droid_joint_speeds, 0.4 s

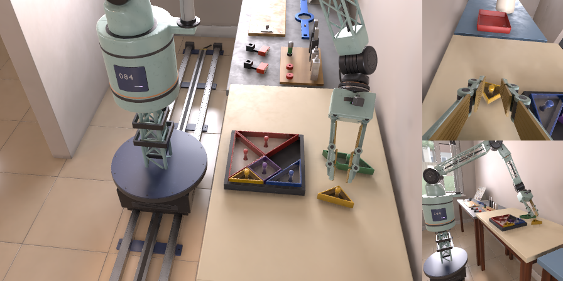R joints -71 60 93 101 -50 -36, 557 765 86, 76 -8 -64, -10 -99 1, 36. Torso joints 187. Camera 1414 556 1015, -71 -14 -69, -16 99 -4

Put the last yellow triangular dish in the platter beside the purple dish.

[0.01, 0.01, -0.01, 0.00, 0.00, -0.01, 0.80, 0.000]
